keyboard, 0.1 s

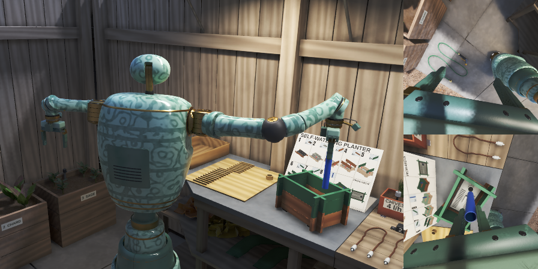R 532 507 1430, -1 100 0, -31 -1 -95, 24. L -737 628 1827, 0 100 0, 96 0 -27, 110. Base. Camera 813, 1 29 96, 100 -3 0

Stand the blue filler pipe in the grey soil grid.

R> f20 x6
